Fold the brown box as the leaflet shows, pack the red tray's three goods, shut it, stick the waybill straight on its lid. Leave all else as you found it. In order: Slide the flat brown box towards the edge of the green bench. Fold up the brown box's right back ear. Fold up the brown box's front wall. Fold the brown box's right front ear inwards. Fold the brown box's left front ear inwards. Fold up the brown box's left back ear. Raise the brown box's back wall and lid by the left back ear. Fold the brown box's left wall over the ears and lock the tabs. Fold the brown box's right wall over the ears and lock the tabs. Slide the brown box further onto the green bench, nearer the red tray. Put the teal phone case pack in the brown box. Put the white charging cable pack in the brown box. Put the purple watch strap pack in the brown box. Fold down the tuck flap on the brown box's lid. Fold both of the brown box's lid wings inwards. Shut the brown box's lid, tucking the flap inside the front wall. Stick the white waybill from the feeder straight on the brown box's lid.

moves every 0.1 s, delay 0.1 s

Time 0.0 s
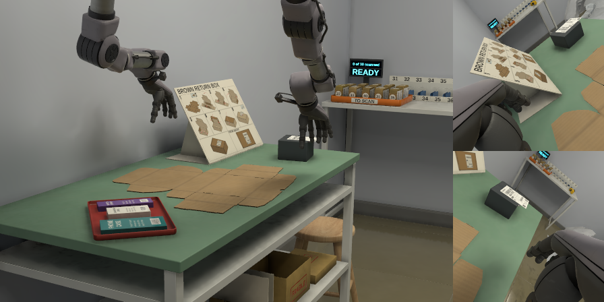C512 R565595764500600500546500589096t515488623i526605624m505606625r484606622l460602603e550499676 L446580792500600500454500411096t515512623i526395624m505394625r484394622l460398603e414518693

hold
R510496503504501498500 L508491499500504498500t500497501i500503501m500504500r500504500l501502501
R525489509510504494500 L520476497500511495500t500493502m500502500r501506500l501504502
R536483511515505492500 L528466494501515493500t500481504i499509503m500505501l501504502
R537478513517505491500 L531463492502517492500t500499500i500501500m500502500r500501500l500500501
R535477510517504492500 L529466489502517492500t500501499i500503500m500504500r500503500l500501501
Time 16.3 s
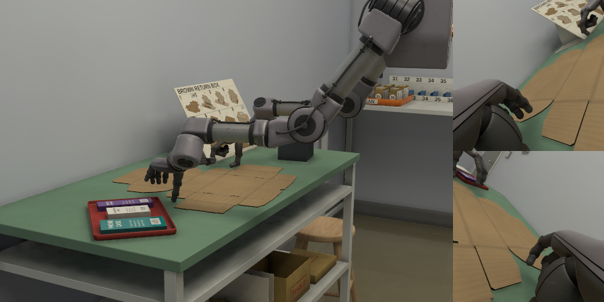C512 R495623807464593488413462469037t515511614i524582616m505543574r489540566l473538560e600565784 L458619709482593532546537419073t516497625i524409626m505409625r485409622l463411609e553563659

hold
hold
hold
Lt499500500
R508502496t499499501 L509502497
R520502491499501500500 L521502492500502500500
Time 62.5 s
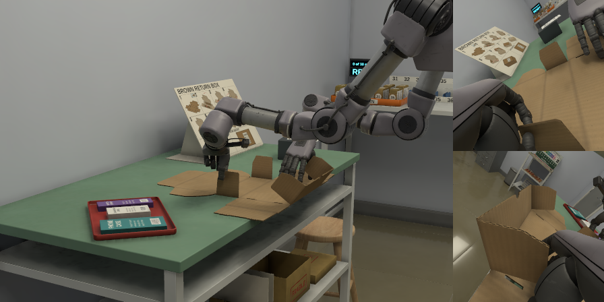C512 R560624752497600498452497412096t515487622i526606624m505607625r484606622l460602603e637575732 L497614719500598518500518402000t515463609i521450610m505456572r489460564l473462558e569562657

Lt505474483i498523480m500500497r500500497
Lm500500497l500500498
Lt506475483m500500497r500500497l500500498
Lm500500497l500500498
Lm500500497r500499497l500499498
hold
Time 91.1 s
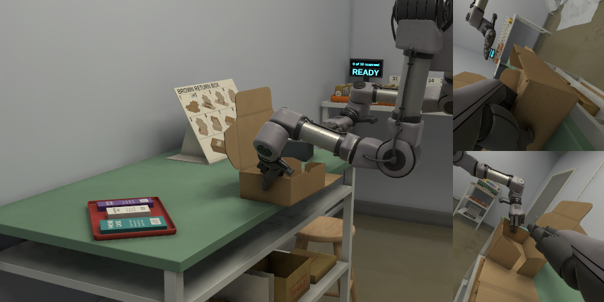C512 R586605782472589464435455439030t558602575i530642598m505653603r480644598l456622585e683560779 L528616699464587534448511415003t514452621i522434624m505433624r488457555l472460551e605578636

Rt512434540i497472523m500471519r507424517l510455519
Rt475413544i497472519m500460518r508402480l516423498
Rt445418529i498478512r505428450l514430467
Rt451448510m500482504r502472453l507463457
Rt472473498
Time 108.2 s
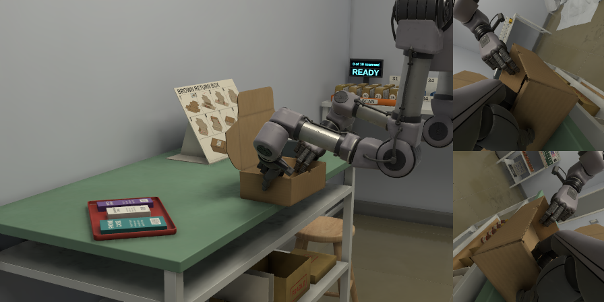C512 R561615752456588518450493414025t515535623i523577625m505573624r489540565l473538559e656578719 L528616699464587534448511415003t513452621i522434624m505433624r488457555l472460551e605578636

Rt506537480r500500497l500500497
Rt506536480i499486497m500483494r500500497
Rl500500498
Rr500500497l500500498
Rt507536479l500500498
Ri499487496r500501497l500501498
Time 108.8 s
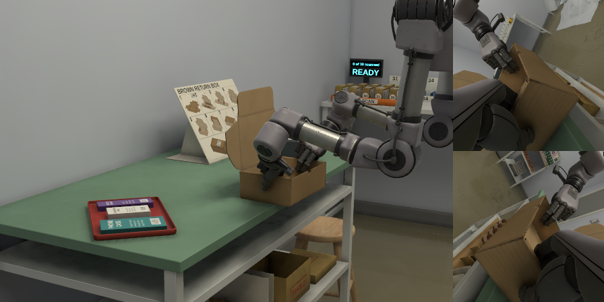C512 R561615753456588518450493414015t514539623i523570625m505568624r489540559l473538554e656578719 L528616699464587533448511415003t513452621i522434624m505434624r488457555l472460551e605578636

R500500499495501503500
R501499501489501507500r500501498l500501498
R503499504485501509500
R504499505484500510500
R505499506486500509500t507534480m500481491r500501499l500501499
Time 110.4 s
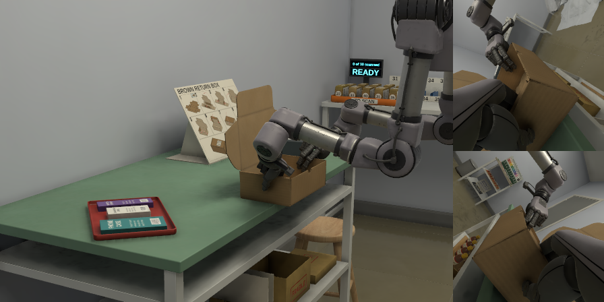C512 R562615755443582496453464420007t514546620i522567624m505569624r488543556l472540551e667578736 L528616699464587534448511415003t513452621i522434624m505433624r488457555l472460551e605578636

R501506495515500491500t508528485
R501507494514500491500t507529484m500480491
R502511494512501491500
R503514494508501493500t506532480i499488496m500483493
R505517495504500495500
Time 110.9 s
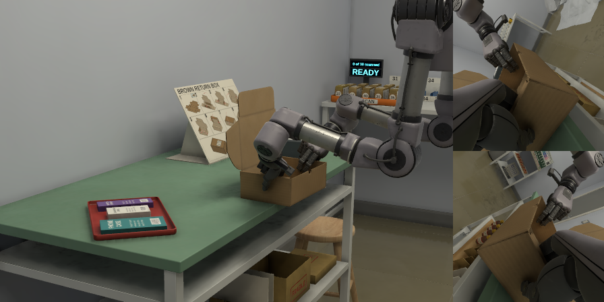C512 R562616755454587517449490414003t515546621i522564623m505565623r488542554l472540551e659578721 L528616699464587534448511415003t513452621i522434624m505433624r488457555l472460551e606578636

R506519496
R507520496
hold
hold
hold
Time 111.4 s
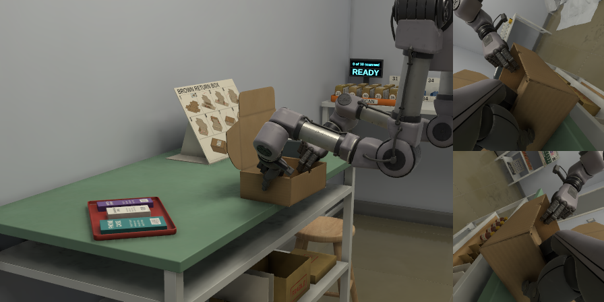C512 R562616755454587518449491414003t514547621i522565623m505565624r488542554l472540551e660578721 L528616700464587534448511415003t513452621i522434624m505433624r488457555l472460551e606578636

R505513496 L504507497
R504507497 L503503498
R503500497 L503499499
R501494498 L502495500
R500493499 L501495500
L499497501
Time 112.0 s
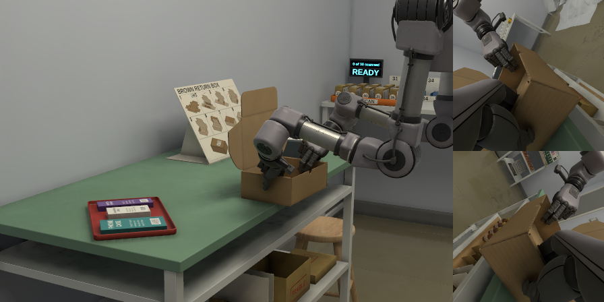C512 R563615754456588518449493414003t514547621i522565624m505565624r488543555l472540551e658578721 L529615699465588532448510415003t513452621i522434624m505434624r488457556l472460551e605578638

hold
hold
B501500500
B507502501
B519505502
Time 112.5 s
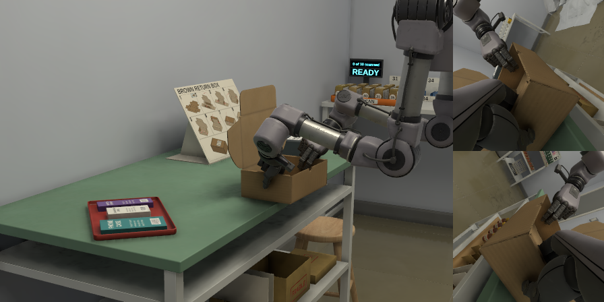C512 R563614754457588519449493414003t514547621i522565624m505565624r488543556l472540551e657578721 L529614699465588532448510415003t513452621i522434624m505434625r488457556l472460551e604578638

B533508504
B546511505
B555513507
B561515507
B563516507
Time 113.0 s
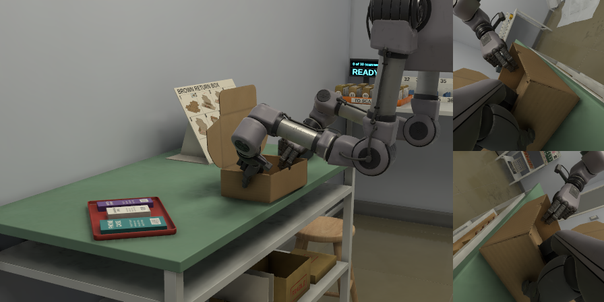C512 R541614758456588518451493413003t514547621i522565624m505565624r488543556l472540551e633578727 L507614702464588531449510414003t513452621i522434624m505434624r488457556l472460551e582578642

B564516507
B558514507
B551512507
B541510505
B528507503
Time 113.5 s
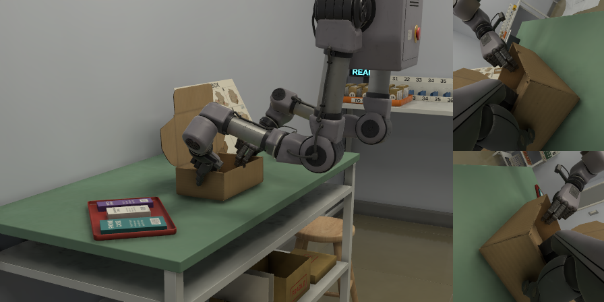C512 R508614762456588517453493412003t514547621i522565624m505565624r488543556l472540551e603578733 L477614706464588530452510413003t513452621i522434624m505434624r488457556l472460551e554578648

B514504501
hold
hold
hold
hold
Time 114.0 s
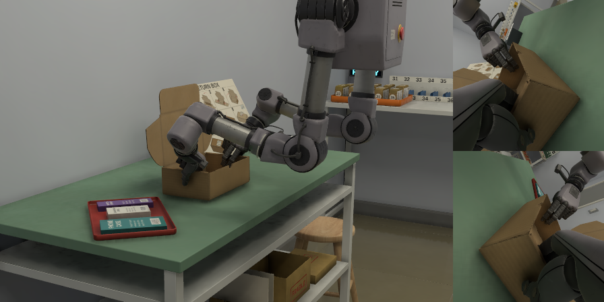C512 R503614762456588517453493412003t514547621i522565624m505565624r488543556l472540551e599578733 L472615706464588530452510413003t513452621i522434624m505434624r488457556l472460551e550578648

hold
hold
R500505500 L500505500
R500508500t505524487i499490497m500487495 L500508500t505475486i499513496m500514494
R500507500t502509496i500497499m500495498 L500507500t502491496i500504499m500505498
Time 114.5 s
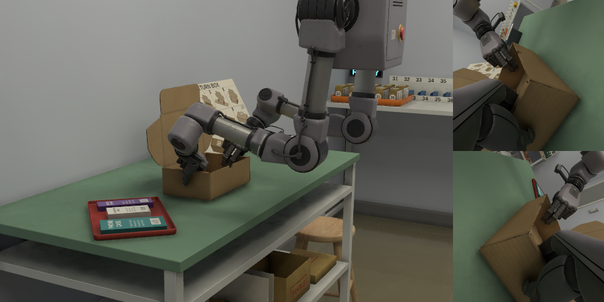C512 R503615763456588516453493412003t514547621i522565624m505565624r488543556l472540551e599578734 L471615706464588530452510413003t513452621i522434624m505434625r488457556l472460551e550578648

Rt500499500i500501500m500500501 Lt500501500i500499500m500499500
Rm500501500
Ri500501500 Lt500501500i500499500
Rt500500499i500501500m500501500 Lm500499500
Rt500498500i500503500m500503500 Lt500502500i500497500m500497500
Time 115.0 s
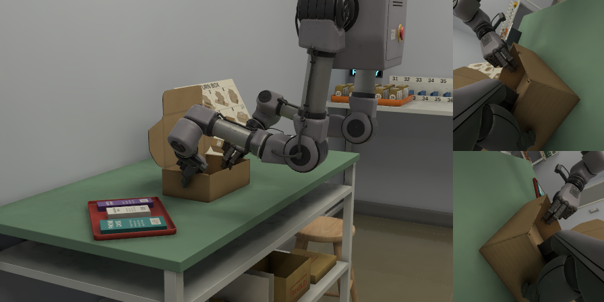C512 R503616763455588517453493412008t514544621i522567624m505567624r488543555l472540551e599578734 L471616706463588531452510413008t513455622i522432625m505432625r488457556l472460551e550578648

Rt500488501i501507501m500508500r500498502l500499502 Lt500511501i501493500m500493500r500502503l500501502
Rt501476502i501512501m500511500r500499504l501498505 Lt501524502i501490501m500490501r500501505l500501504
R501502500t501475503i501514501m500512501r500498509l501498505 Lt501525502i501488500m500489500r500502509l500501504
Rr500499509l500499505 Lt501518501i501491500m500492500r500501509l500501505
Rm500503501r500499507l500500504 Lt501509501m500496500r500500508l500501504
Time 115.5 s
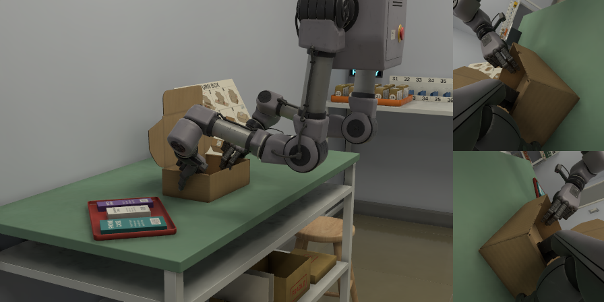C512 R503616763455588517453493412045t514521624i524581625m505580625r489540561l473538556e599578734 L471616706463588531452510413043t514478624i523420625m505420625r489459562l473461555e550578648

Ri500500501m500499500r500500507 Li500499500m500499500r500500507l500501504
Ri500498500m500498500r500501507 Li500501500m500502500r500500507
Ri500497500m500497500l500500501 Li500502500r500500505
Ri500497500m500497500 Li500503500m500503500
Ri500498500 Li500503500m500503500r500500503
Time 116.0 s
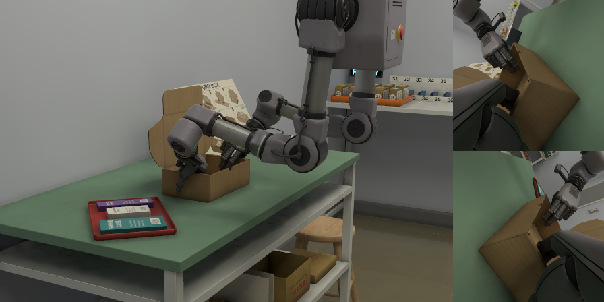C512 R503616763455588517453493412049t514516624i524581625m505579625r489540568l473538559e600578734 L471616706463588531452510413050t515484625i524419625m505419625r489461569l473462559e550578647

Rt501497500i500501500m500502500 Lt500504500i500499500m500499500r500500502
Rt501493500i500505500m500506500r500501502 Lt500507500i500495500m500495500
Rm500506500
Ri500502500 Lr500499501
Rr500500501 Lr500499500
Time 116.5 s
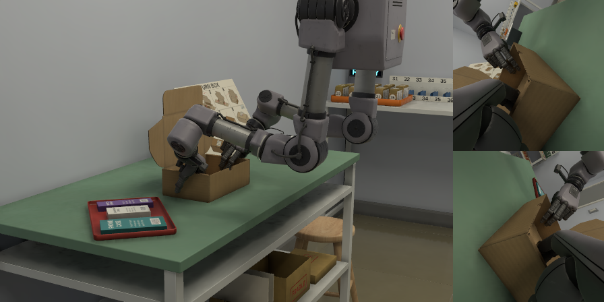C512 R503616763455588516453493412060t515509624i524584626m505584625r489540568l473538560e600578734 L471616706463588531452510413060t515490625i524415625m505416625r489461569l473462559e550578647

hold
Rr500501500 Lr500499499
Rr500501500 Lr500499499
Lr500499498
Lr500499498
Rr500499500 Lr500499499
R501500500500500500500 L501500500500500500500
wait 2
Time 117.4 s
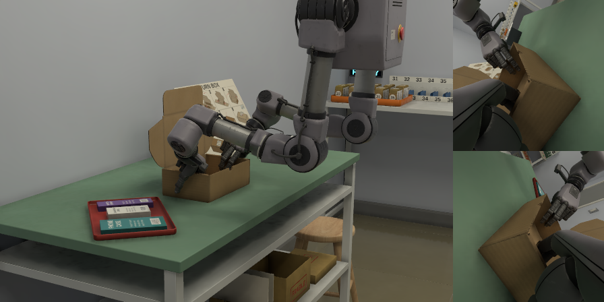C512 R503616763455588516453493412060t515509624i524584626m505584625r489540567l473538560e600578734 L471616706463588531452510413060t515491625i524415625m505416625r489459566l473462559e551578648

Lr500501500
Rr500500499
Rt500498500i500503500m500503500 Lt500503500i500498500m500497500
Rt500494500i501506500m500506500 Lt500506500i501494500m500494500
Rm500506500 Lt500506500m500494500
hold
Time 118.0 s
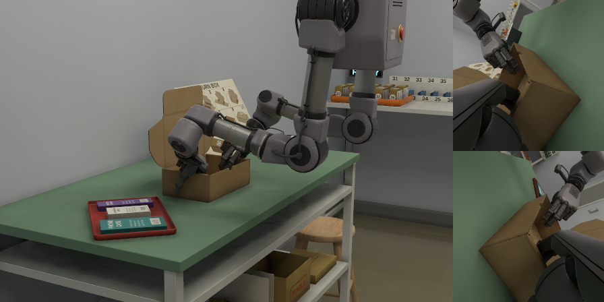C512 R503616763455588517453493412070t515505625i524589626m505589625r489540566l473538560e600578734 L471616706463588531452510413070t515495625i524410625m505411625r489460566l473462559e551578648

hold
Ri500501500 Lr500500501
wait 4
R499500500 L500501500
R498500500 L500502500499500499500
hold
Lr500501500
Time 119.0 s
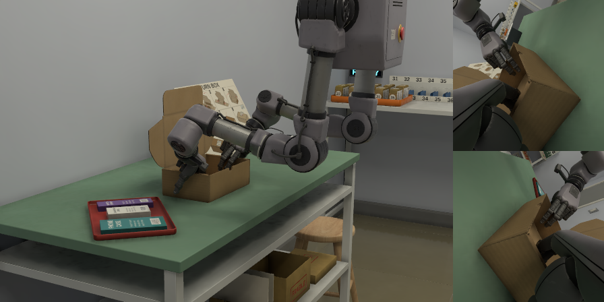C512 R502616763455588517453493412072t515503624i524591626m505590625r489540566l473538560e599578734 L471616706464588530452510413073t515497625i524409625m505409625r489460566l473462559e550578648

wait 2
R500497500 L499499500
R500491499e499492500 L499494499e499492500
R500484500e499483500 L499485500e500483500
R500478500e499477500 L500477500r500499500e500477500
R500474500e499478500 L500473500e500478501
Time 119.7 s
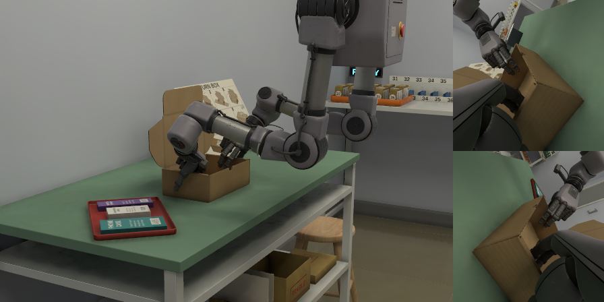C512 R502611763455588517453493412072t515503624i524591626m505590625r489540566l473538560e599573734 L471611706464588530452510413073t515497625i524409625m505409625r489461566l473462559e550573648

R500473500e498478499 L500474500e500479500
R500476500e499478500 L500476500e500478500
R500480500500500499500e499478500 L500479501e500478500
R500479500e499477500 L500478500e500478500
R500479500e500478500 L500479500e500478500
